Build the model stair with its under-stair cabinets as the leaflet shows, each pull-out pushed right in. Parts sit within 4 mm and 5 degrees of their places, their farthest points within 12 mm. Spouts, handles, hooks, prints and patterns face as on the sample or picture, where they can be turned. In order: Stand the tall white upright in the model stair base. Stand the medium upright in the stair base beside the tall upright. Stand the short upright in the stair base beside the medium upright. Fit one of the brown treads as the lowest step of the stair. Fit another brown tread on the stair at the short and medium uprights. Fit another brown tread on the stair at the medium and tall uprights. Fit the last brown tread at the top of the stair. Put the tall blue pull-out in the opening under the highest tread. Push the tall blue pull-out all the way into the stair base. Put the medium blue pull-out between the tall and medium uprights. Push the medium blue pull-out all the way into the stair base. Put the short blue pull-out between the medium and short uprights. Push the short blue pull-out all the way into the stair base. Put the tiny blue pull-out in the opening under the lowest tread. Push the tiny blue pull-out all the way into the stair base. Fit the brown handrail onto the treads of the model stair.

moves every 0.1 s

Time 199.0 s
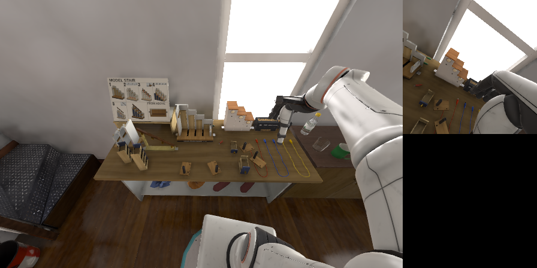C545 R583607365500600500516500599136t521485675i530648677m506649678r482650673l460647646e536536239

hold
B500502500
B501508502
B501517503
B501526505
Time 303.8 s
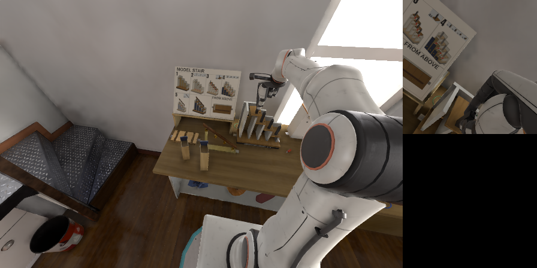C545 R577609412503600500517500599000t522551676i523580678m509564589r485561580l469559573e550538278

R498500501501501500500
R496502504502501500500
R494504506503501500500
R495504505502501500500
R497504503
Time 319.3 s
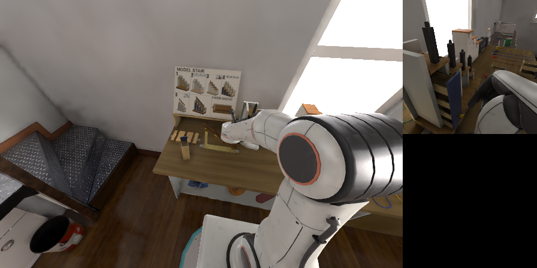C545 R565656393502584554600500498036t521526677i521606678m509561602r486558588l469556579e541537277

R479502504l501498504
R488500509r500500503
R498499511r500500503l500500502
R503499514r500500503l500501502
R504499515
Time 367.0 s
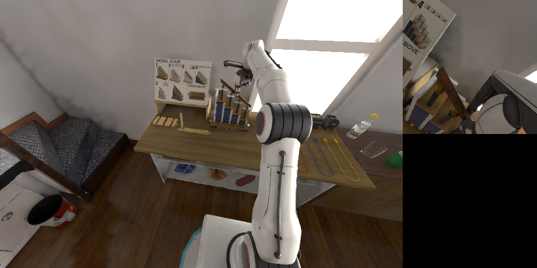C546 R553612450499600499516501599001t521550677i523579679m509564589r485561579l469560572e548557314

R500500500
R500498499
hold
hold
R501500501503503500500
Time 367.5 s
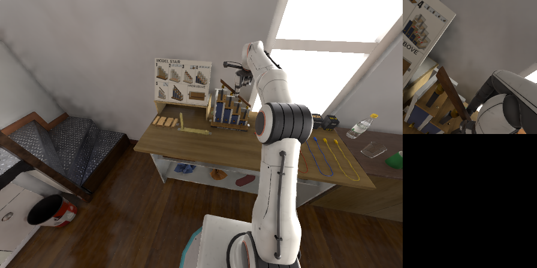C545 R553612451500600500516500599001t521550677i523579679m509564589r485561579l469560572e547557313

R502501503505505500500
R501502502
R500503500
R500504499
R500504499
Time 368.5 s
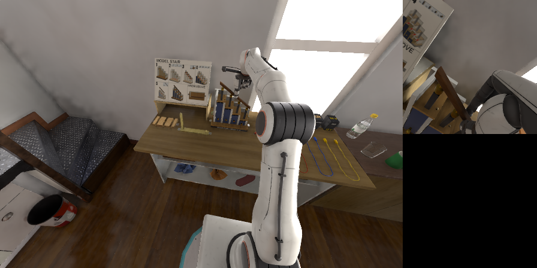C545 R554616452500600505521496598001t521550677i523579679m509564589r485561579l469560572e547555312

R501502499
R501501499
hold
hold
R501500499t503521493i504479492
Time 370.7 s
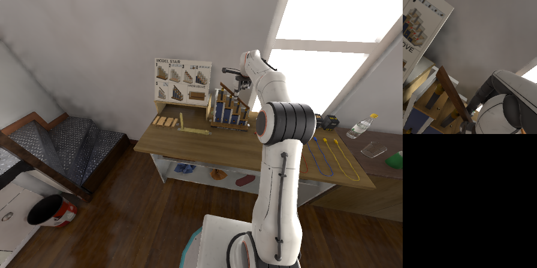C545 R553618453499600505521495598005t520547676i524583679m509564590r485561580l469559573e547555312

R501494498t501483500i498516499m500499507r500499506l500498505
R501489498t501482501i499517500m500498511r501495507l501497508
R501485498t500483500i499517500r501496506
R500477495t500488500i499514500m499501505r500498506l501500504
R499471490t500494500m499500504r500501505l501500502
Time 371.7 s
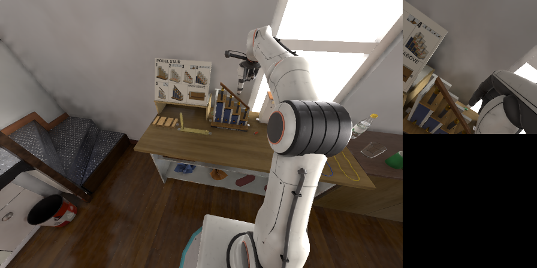C545 R553594436499600507521494598045t521521677i521612678m508562605r486557593l469556584e546544296

R499481476
R500490487
hold
R500500498
hold
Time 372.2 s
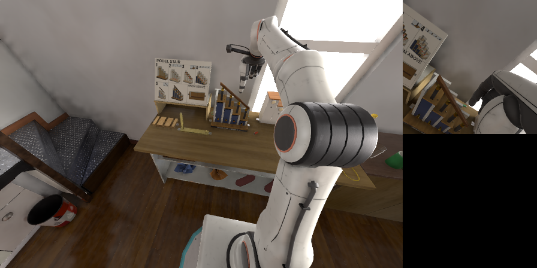C545 R552589430499600506521495598045t521521677i521612678m508562605r486557593l469555584e546542290

hold
hold
hold
hold
hold
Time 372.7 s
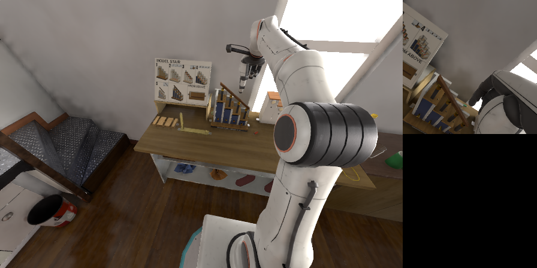C545 R552589430499600505521495598045t521521677i521612678m508562605r486557593l469555584e546542290

hold
hold
hold
hold
hold
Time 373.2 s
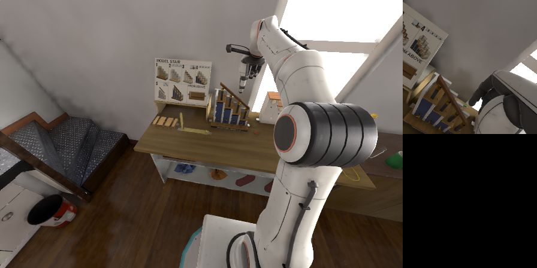C545 R552589430499600505521495598045t521521677i521612678m508562605r486557593l469555584e546542290

done
